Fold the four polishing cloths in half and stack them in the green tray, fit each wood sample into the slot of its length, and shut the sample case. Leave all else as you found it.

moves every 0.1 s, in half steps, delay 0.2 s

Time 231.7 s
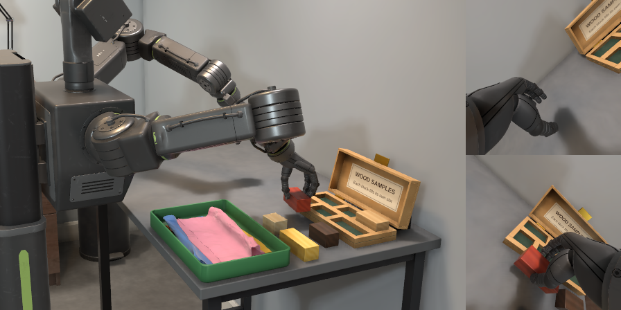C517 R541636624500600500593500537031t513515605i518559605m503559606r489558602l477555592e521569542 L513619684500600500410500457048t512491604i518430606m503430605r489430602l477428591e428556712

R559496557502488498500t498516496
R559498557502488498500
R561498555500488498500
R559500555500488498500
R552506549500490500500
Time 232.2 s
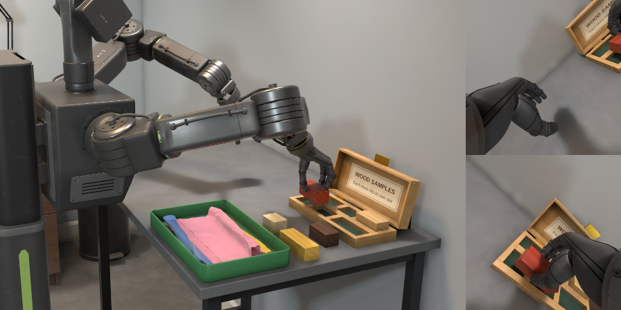C517 R552635634500600500590500544031t512515604i518559605m503559606r489558602l477555592e523569551 L513619684500600500410500457048t512491604i518430606m503430605r489430602l477428591e428557712

R542512538502492500500
R527518525
R515518515
R506514506
hold
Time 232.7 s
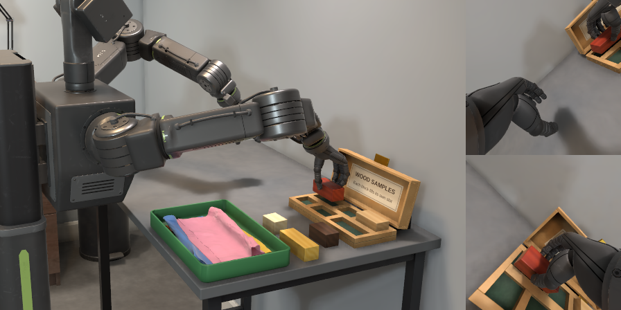C517 R562636643499600500587501549031t512515604i518559605m503559606r489558602l477555592e524572560 L513619684500600500410500457048t512491604i518430606m503430605r489430602l477428591e428557712

R500502500500500498500
R498500498
Rt501516497i499492498m501496499r501497499
hold
hold
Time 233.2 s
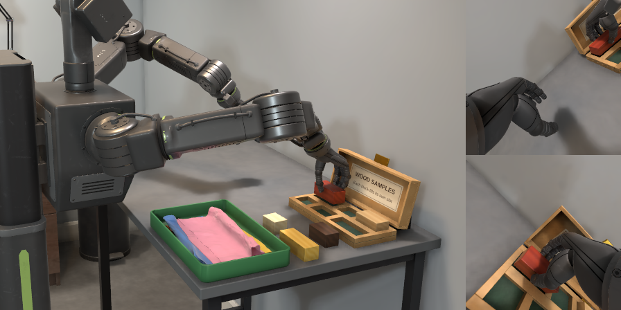C517 R563638644500600500587500550031t512515604i518559605m503559606r489558602l477555592e524574561 L513619684500600500410500457048t512491604i518430606m503430605r489430602l477428591e428557712

R498500500
R498502500500502500500
hold
R498502500498502498500
R498504500
R498504500
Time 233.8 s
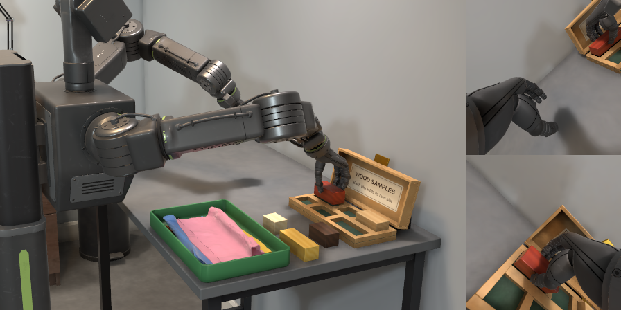C517 R563638644500600500587500549031t512515604i517559605m504559606r490558602l477555592e524574561 L513619684500600500410500457048t512491604i518430606m503430605r489430602l477428591e428557712

R498506500
R498504498
R498504498
R498504498
R498504498
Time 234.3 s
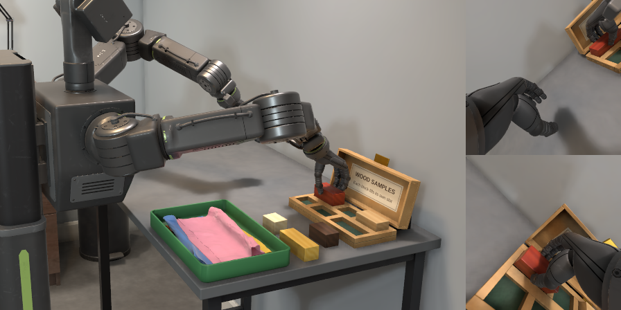C517 R563640644501600499587499549031t512515604i517559605m504559606r490558602l477555592e524574562 L513619684500600500410500457048t512491604i518430606m503430605r489430602l477428591e428557712

R498506500
hold
R498506500
R498504498
R498504498
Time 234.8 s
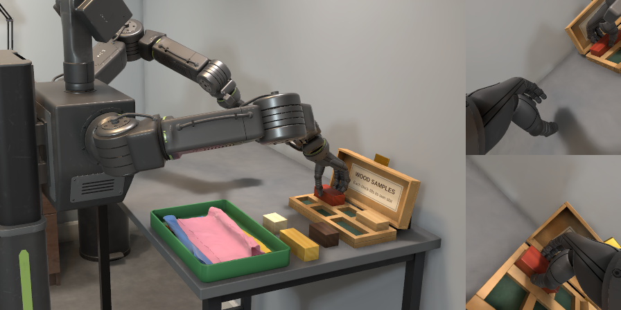C517 R563641644501600499587499549031t512515604i517559605m504559606r490558602l477555592e524575562 L513619684500600500410500457048t512491604i518430606m503430605r489430602l477428591e428557712

R498504498
R498504498
R498504498
R498504498
hold
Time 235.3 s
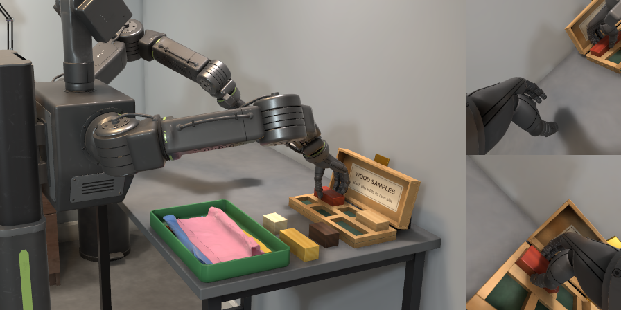C517 R563642644501600499587499549031t512515604i517559605m504559606r490558602l477555592e524576562 L513619684500600500410500457048t512491604i518430606m503430605r489430602l477428591e428557712

hold
R498504500t500513498i500494499m500497499r500498499
Rt500504500i500498500m500499500r500499500
Rt500499500i500501500m500501500r500501500l500501500
Rt500499500i500501500l500502500
R498502498t500498500i500502500m500502500r500502500l500503500
Rt500498500i500503500m500503500r500503500l500503500
Rt500495500i500506500m500507500r500508500l500507500
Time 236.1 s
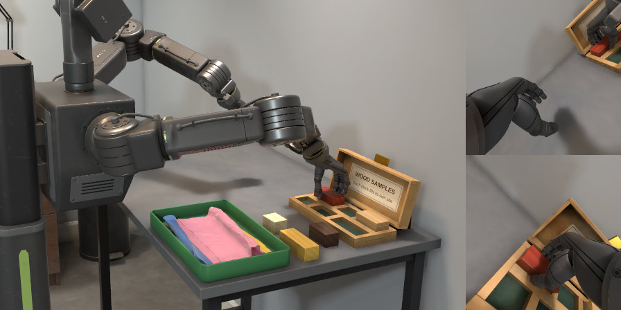C517 R563643644501600499587499549035t512513605i517561605m504560606r490559602l477556592e524576562 L513619684500600500410500457048t512491604i518430606m503430605r489430602l477428591e428557712

Ri500507500m500509500r500509500l500513500
Rt500498500m500510500
Rm500509500r500504500
Ri500503500m500509500
Ri501503500m500509500
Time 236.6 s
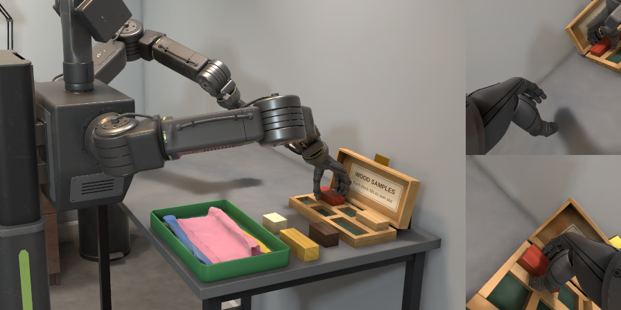C517 R563643644501600499587499549045t512509605i517567605m504565605r490568602l477569592e524576562 L512619684500600500410500457048t512491604i518430606m503430605r489430602l477428591e428557712

R500500500m499509500
R498496498
R496490498m499508501
R496482496i500502500
R498472498i499500500
R498468498i500499500m500504501
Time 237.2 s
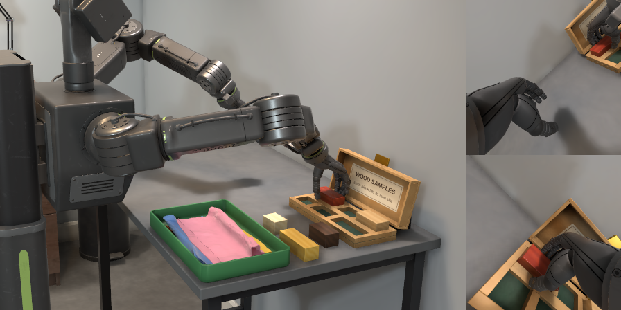C517 R563642644501600499587499549048t512509605i518570605m503570604r490570602l477571592e524576562 L513619684500600500410500457048t512491604i518430606m503430605r489430602l477428591e428557712

R498470498i500499500m501496500
R496478498m501494500
hold
Rm500497500
hold
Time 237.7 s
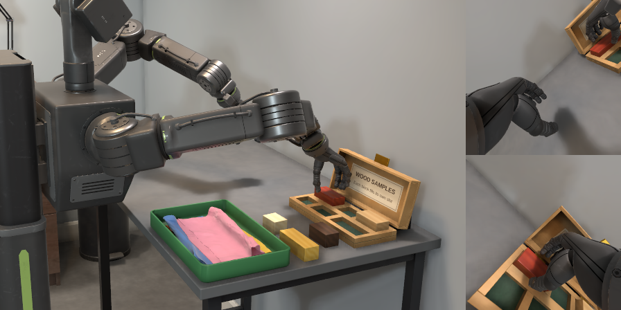C517 R563637643501600499587499549049t512509605i518570605m504571605r490570602l477571592e524573561 L513619684500600500410500457048t512491604i518430606m503430605r489430602l477428591e428557712

hold
R496490496 L506498496
R493480490502502502500 L516496495
R489462479e495474480 L530492492502500498500
R486450469e494470468 L545490488502500496500
R490434455500502502500 L561488483
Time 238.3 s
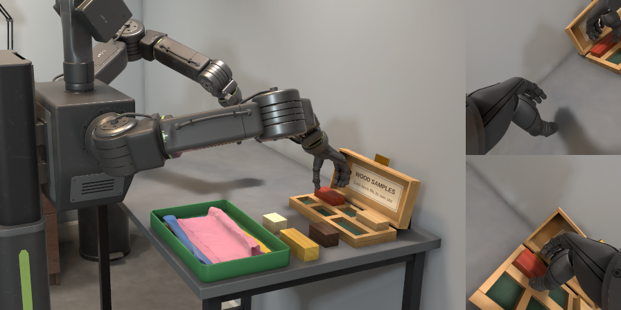C517 R562636643501600499587499549048t512509605i518570605m504569605r490570602l477571592e524573560 L513619684500600500410500457048t512491604i518430606m503430605r489430602l477428591e428557712

R499426442500502502500 L573484482502500494500
R511418432500504502500 L581484480502500494500
R518418427 L583482480502500492500
R522418425 L583482480502498492500
R526420427500502500500 L583482480504498492500e565508449
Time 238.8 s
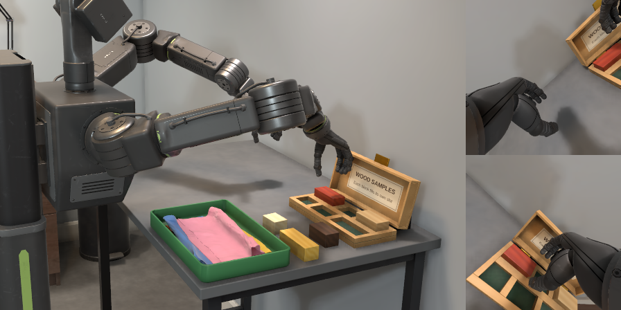C517 R562623633500600500588500547048t512509605i518569605m504569605r490570602l477571592e522566551 L527617681502600501410503457048t512491604i518430606m503430605r489430602l477428591e437557707

R539432436 L585482478e565510445
R555448445500504498500 L585482478504500492500e565512443
R576470456500506498500 L585482480e563520443
R592486465500506496500 L585482482502500492500e561522441
R600496469500506496500 L585484482502500492500
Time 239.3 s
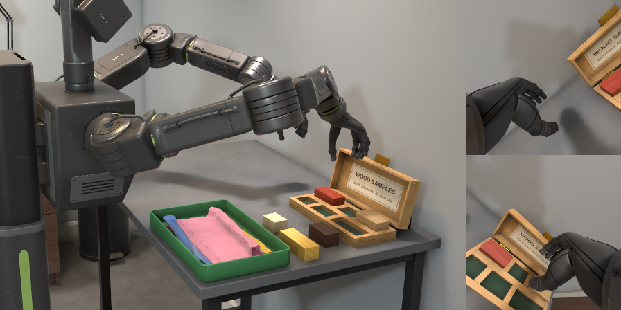C517 R568610622500600501589500546048t512509605i518570605m503569605r490570602l477571592e519563540 L542614677506600503410506456048t512491604i518430606m503430605r489430602l477428591e449558697

R604500473502506496500 L585482480502500492500
R595500475502506496500 L583482478504500492500
R585500478502506496500 L579482476504500492500
R567500483 L572488468
R547500488 L564494457e555558407
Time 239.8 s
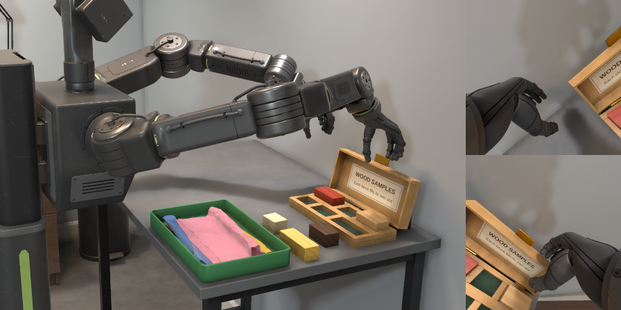C517 R587609615501600501591499542048t512509605i518570605m503569605r490570602l477571592e521566543 L559611674509599505410510457048t512491604i518430606m503430605r489430602l477428591e461563685

R528498493500502496500 L553500443e551564402
L544508432e545564394
L536516430
L529526435
L519544451
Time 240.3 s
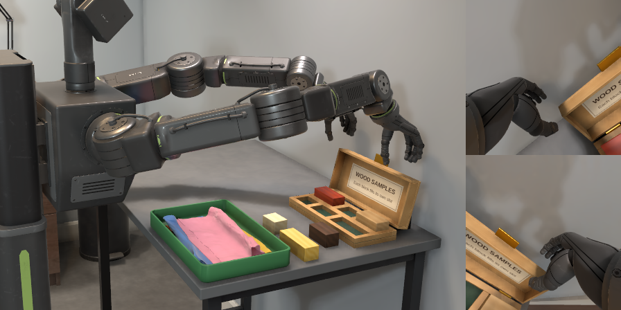C517 R597609613502600502591497541048t512509605i518570605m503569605r490570602l477571592e522568547 L572609665512599506411513457048t512491604i518430606m503430605r489430602l477428591e471572668

L508560466
R496498502 L499566484
L494564494
L494554500
L492540500
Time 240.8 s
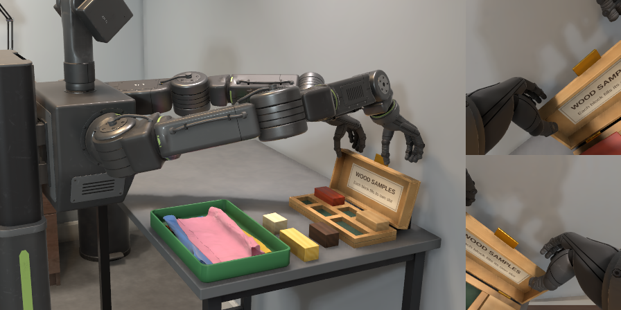C517 R597609613503600502591497540048t512509605i518570605m503569605r490570602l477571592e522568547 L577619655512599506411513457048t513491604i518430606m503430605r489430602l477428591e475581651

L492524500
hold
hold
L494500502
hold
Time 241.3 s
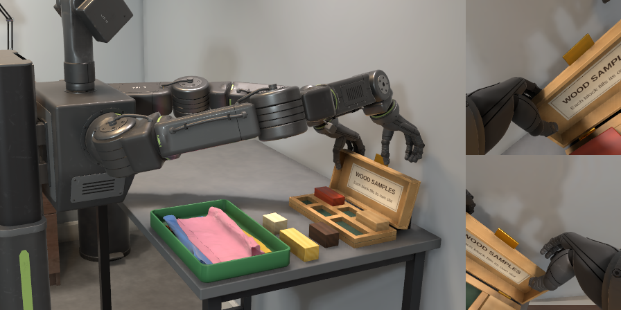C517 R597609613503600502591497540048t512509605i518570605m503569605r490570602l477571592e522568547 L577625655512599506411513457048t513491604i518430606m503430605r489430602l477428591e475585654

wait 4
R496498502
hold
R494496502
hold
R496496502
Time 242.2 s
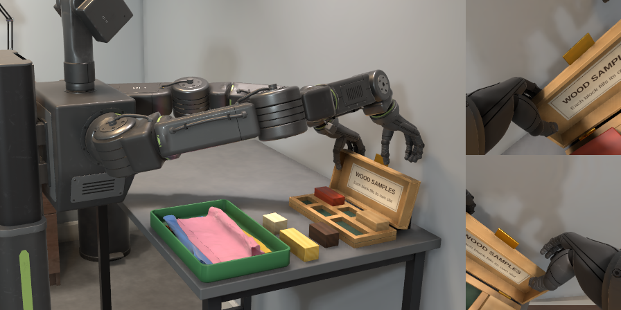C517 R597609613503600502591497540048t512509605i518570605m503569605r490570602l477571592e522568547 L577626655512599506411513457048t513491604i518430606m503430605r489430602l477428591e475585654

hold
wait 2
L490498499500498498500
L486496499502498496500e496500536
L482492497502500494500
L480490499502500494500
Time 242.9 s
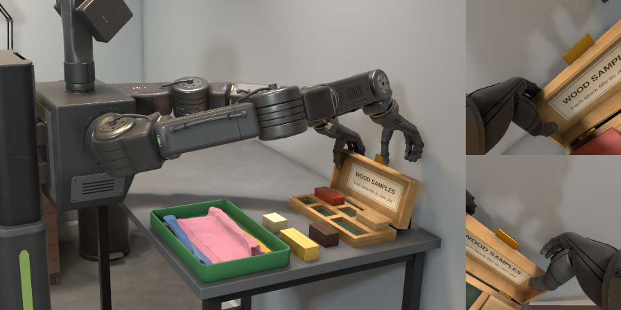C517 R597609613503600502591497540048t512509605i518570605m503569605r490570602l477571592e522568548 L577626655512599506411513457048t513491604i518430606m503430605r489430602l477428591e475585654

L480488497502500494500
R496498500 L480490497502500494500e490500540
L480490495502500494500e490504536
L480492493502500494500e494510530
L480490495502500494500
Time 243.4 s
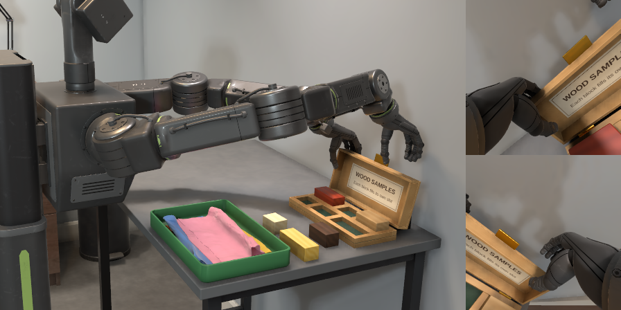C517 R597609613503600502591497540048t512509605i518570605m503569605r490570602l477571592e522568547 L574624655516598508412518457048t513491604i518430606m503430605r489430602l477428591e473583664

L480492493502500494500
L480492493502500494500
L480494493502500494500
L480494493502500494500i499501499
L482494495
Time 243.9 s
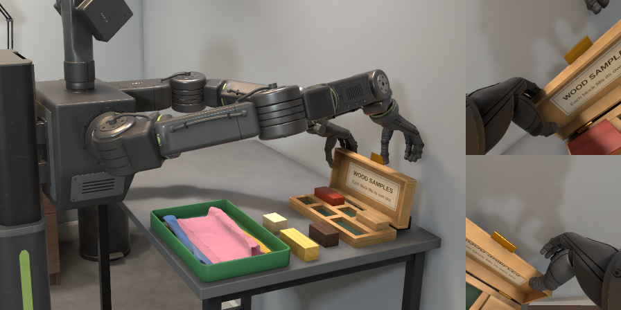C517 R597609613503600502591497540048t512509605i518570605m503569605r490570602l477571592e522568547 L571623653519598510412522457048t513491604i518430606m503430605r489430602l477428591e472584670

hold
L490496497500500498500i500501500
hold
hold
hold
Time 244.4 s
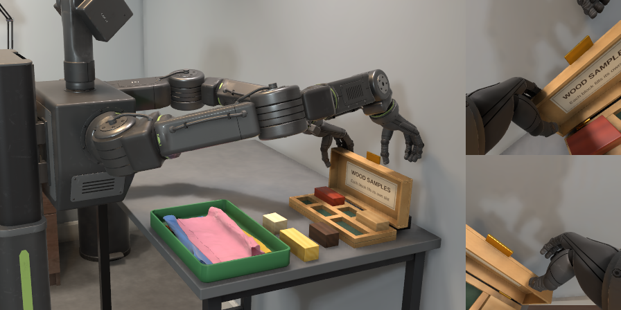C517 R597609613503600502591497540048t512509605i518570605m503569605r490570602l477571592e522568547 L569622652522597511413524457048t512491604i517430605m503430605r489430602l477428591e471583673

Li501500501
hold
hold
L496498502
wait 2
L494496502i499501499
L492496500502500498500
L488496497502500496500
L484496493502500494500
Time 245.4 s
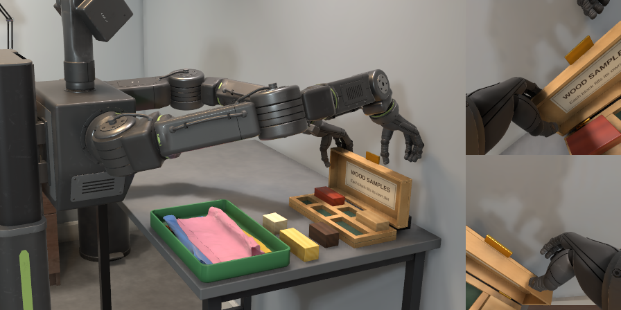C517 R597609613503600502591497540048t512509605i518570605m503569605r490570602l477571592e522568547 L569622652522597511413525457048t512491604i518430605m503430605r489430602l477428591e471583674

L480496491504500494500e493508514
L477496489504500492500
L475496489504500492500
L473498489505500490500i500500501
L473500489505500490500
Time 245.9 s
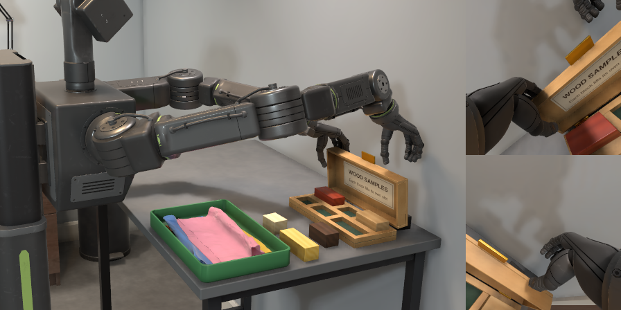C517 R597609613503600502591497540048t512509605i518570605m503569605r490570602l477571592e522568547 L566622651526596513414529458048t512491604i517430605m503430605r489430602l477428591e470583676

L471502486505500490500
L471504488504500492500
L471506486504500492500
L473508489504500492500
L473510489505500490500
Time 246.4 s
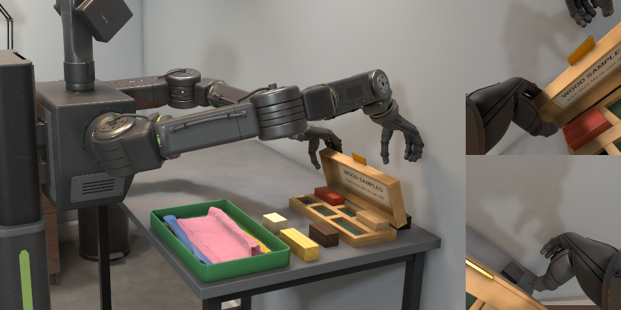C517 R597609613503600502591497540048t512509605i518570605m503569605r490570602l477571592e522568547 L562622649531594516416535459048t512491604i517430606m503430605r489430602l477428591e468584680

L475514489505500490500
L475516489505500490500
L476516491502500492500
L478512493502500494500e498506506
L484510495502500494500e498502504
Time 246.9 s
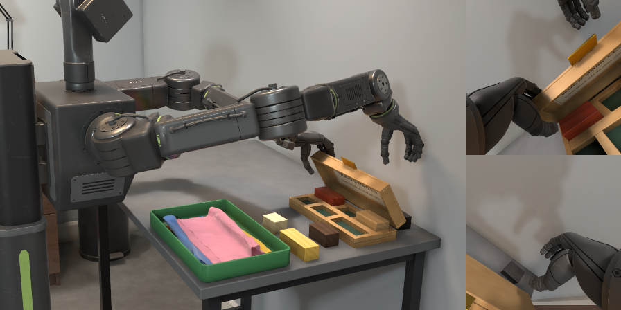C517 R597609613503600502591497540048t512509605i518570605m503569605r490570602l477571592e522568547 L557625646537591519418542460048t512491604i517430606m503430605r489430602l477428591e467585682

L488506495
L492504498
hold
hold
hold
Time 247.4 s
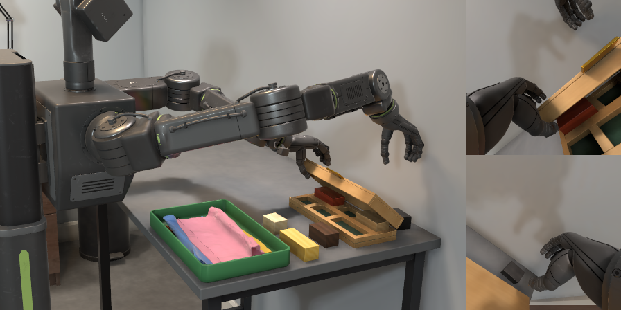C517 R597609613503600502591497540048t512509605i518570605m503569605r490570602l477571592e522568547 L555626645540589520420545461049t512491604i517430606m503430605r489430602l477428591e467586683

Ri499501500m500499500
Rt500495501i498506501m500490496r500495499l500499500
Rt500488500i497513500m500475483r500477490l502485499
Rt500483499i496515499m501470468r501467473l504469488
Rt501485498i497513498m502478466r502470461l505463467
Rr502486464l503477461
Rr501497479l501492473
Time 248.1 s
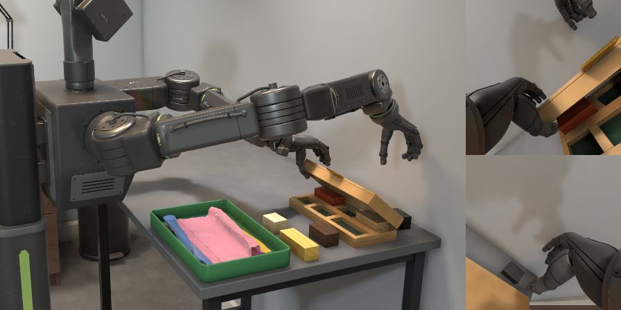C517 R597609613503600502591497540052t512499605i515581606m504546589r490548592l479555591e522568547 L555626646540589520420545461049t513491604i517430606m503430605r489430602l477428591e467586683

Rm500499495l500500489
Rt500499500m500500496
R496500502t500510501i500495501r500500499l500501497 L496500500t500506501i500494500m500495500r500494500l500495500
R496504502t500516501i500489501 L496500500502500498500t500507501
R496512502t500513501i500489501m500500499 L494504498t500506500m500495500
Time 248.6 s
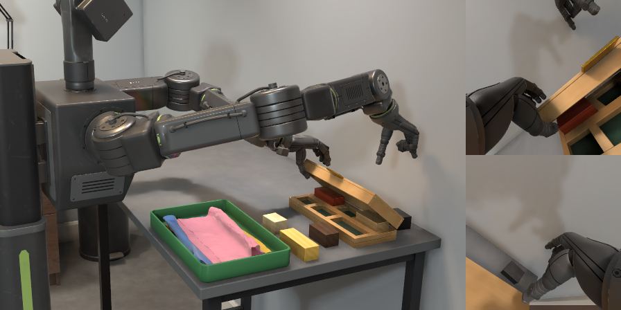C517 R597609613503600502591497540060t513490603i513589604m505536564r492534557l482532553e522568547 L555626646540589520420545461049t513491604i517430606m503430605r489430602l477428591e467586683

R496520502i499488500 L492506498502500496500t500501500l501499500
R498528504i499494500 L490510495502500494500
R498536506t500502498i500495500 L488512495502500492500t500499500l500499500
R498542506t499498499 L486516493505502490500
R498546506t500503500i501492500m500500499r500500499l501500499 L484518493505502490500t500498499
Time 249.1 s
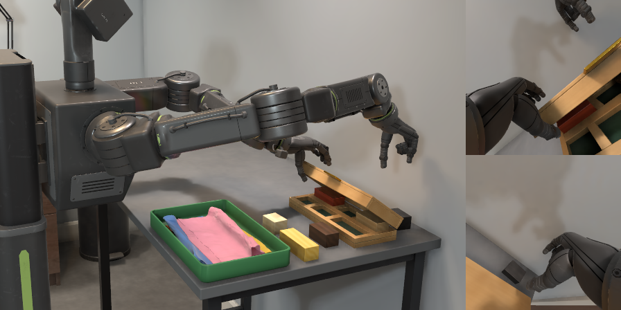C517 R597612613503600502591496540038t513504605i512573605m505536563r492534556l482533550e522569547 L554627645542589521421547461061t512498605i517424606m503424605r489424602l477424591e467586683

R498546506498500500500t500501500i500498500m500501500l501500500 L484518493505500490500
R500546506t500504500i500499500 L484518493505500490500
R500544506t500500499i499500500 L484520495505500490500t501499500
R502544506t500505500i500494500m500500499l500500499 L486520495505500490500e502506496
R504546506500502500500t500501500i500501500m500499500l499500500e505520520 L486520495505500490500t501500500e507498490
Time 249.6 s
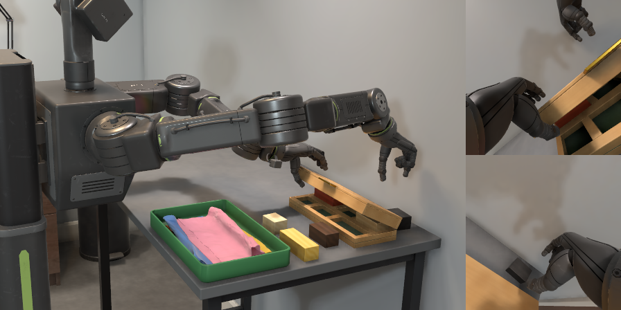C517 R597620615503600501591497540034t513506605i513569605m505537562r492534555l482533550e523572548 L552631644547585523423552463059t512496604i517424606m503424605r489424602l477422591e467589684

R504546506t500502500i500502500l499500500 L488520495505500490500e509482482
R506542506l500500501 L490516495505500490500e509474480
R504538506r500500501l501500500 L490516497504500492500e509468478
R504532506 L490512497504500494500t500500501e509474478
R502524504 L492510500502500494500e507478482
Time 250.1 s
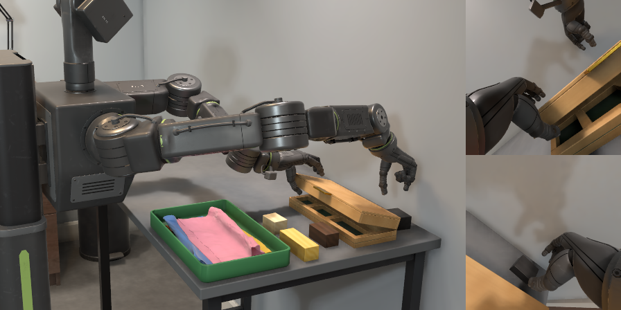C517 R598629616503600501592497540031t513509604i513569605m505536562r492534555l482533550e524576551 L550635643553581526427559465060t513497604i517424606m503424605r489424602l477422591e468588682

R500516502500502498500
Lt499499500
Lt499498500
R496498502500500500500
R496498500
